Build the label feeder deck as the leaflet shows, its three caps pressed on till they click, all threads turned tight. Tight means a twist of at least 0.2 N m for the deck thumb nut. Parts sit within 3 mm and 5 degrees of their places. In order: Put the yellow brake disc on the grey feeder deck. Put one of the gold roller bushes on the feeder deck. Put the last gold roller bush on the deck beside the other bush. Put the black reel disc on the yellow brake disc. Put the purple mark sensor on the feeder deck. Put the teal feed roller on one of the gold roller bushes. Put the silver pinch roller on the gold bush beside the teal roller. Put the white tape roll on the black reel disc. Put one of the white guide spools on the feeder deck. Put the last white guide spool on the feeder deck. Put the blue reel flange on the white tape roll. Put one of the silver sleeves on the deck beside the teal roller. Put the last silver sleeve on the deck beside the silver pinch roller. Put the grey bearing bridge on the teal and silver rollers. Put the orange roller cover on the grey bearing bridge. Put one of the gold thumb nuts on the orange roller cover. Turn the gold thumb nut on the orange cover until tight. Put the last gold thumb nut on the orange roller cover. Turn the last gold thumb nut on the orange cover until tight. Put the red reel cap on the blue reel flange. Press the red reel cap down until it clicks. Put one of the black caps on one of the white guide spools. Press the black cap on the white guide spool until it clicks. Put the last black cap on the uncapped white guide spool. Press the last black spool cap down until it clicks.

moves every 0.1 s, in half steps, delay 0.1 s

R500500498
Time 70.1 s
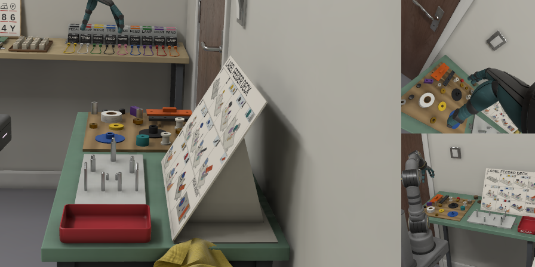C517 R438570693500600500600500498081t513490603i520589604m505590605e347526647

hold
Ri501500500
Rm501500500
Ri502500500m502500500
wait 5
B502501505
B509503518
B518507535
B526510551
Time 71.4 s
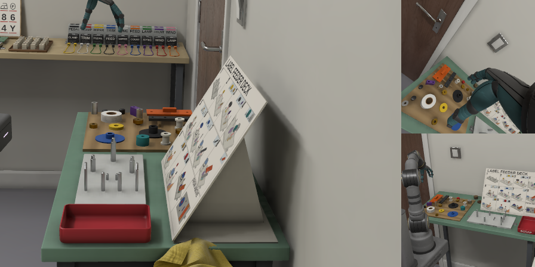C517 R438569697500600500600500501081t513490603i520589604m505590605e348526647

B531513563
B534515570
B535515572
B533514568
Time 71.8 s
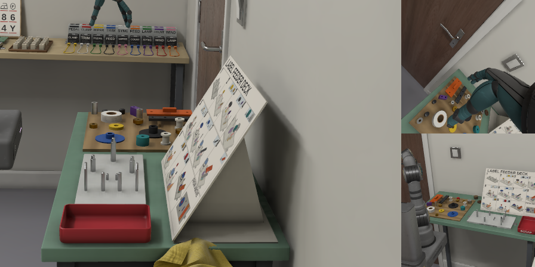C517 R441569717500600500599500516081t513490603i520589604m505590605e360526655

B529512560
R500498498 B523509546
B514506529
hold
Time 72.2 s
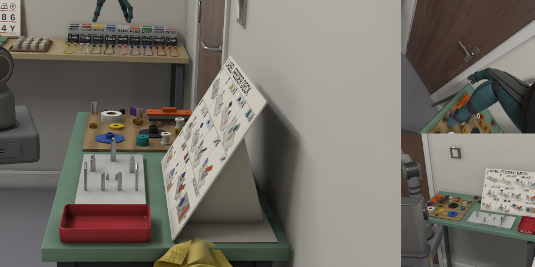C517 R439570742500600500594500534081t513490603i520589604m505590605e370526665

hold
hold
hold
hold
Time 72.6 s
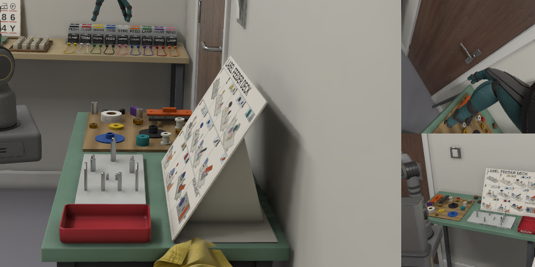C517 R438569743500600500594500535081t513490603i520589604m505590605e371526666

hold
R504514482500494500500t500501500i500497501m500499500
R509530463500488500500t500506501i500491501m500493500
R513552437500478500500t500511501i500486501m500488500
R517566418500470500500t500514501i500488500m500488500
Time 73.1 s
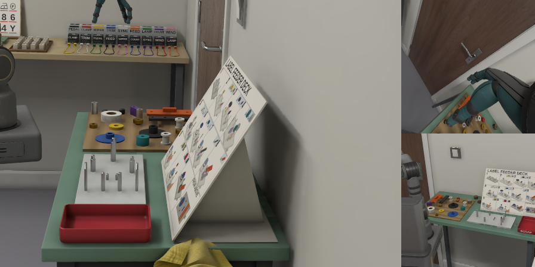C517 R439571742500600500593500536081t513490603i520587605m505589605e370526664

R518578406500466500500t500505501i500501500m500499500
R520582400500464502500t500512500i500496500m500495500
R520584400500464502500t500502500i500498500m500498500
R520584400500462500500i500497500m500495500
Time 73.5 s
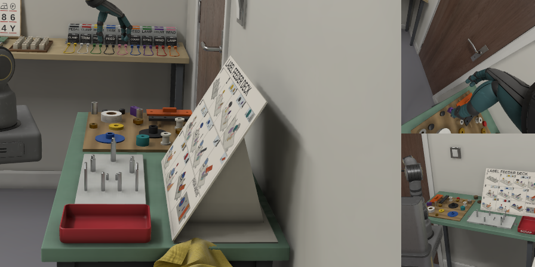C517 R441582728500600500586500551064t513502605i520577606m505579605e365527656

R520586400500462500500t500505500i500498500m500496500
R520586400500462500500t501520498i499491500m500490499
R522586400500464500500t500502500i500499500m500498500e531514448
R522584400500464500500t500494500m500501500e540518444
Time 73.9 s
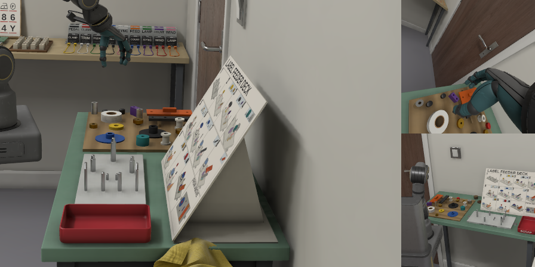C517 R445598709500600500571500570048t513512605i520571606m505572605e365529648

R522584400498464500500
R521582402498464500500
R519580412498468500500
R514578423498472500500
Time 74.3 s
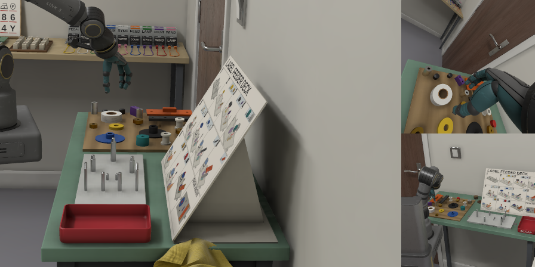C517 R448612693500600501555499584053t513507605i520572606m505573605e373532638

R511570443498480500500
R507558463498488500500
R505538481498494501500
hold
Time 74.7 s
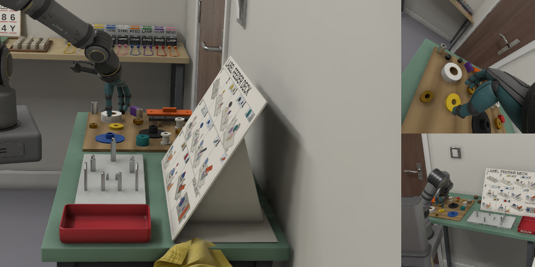C517 R450624683500600501543499590054t513506605i520573606m505573605e380537630

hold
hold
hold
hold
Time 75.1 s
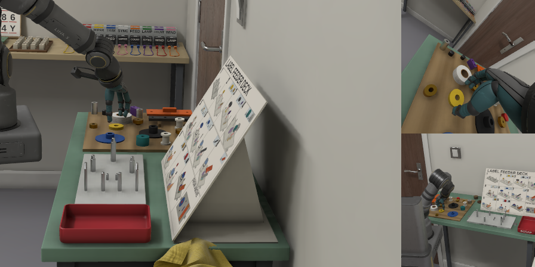C517 R450626681499600500542500591054t513506605i520573606m505573605e382538629

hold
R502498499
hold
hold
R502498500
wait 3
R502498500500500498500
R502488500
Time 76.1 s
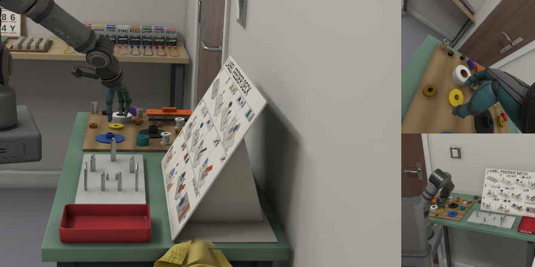C517 R450626681499600500542500591054t513506605i520573606m505573605e382538630

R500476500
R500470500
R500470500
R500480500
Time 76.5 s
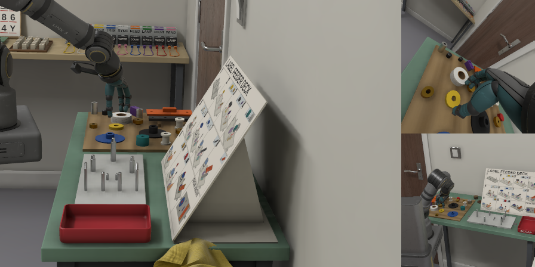C517 R450622681500600500542500591054t513506605i520573606m505573605e379537630

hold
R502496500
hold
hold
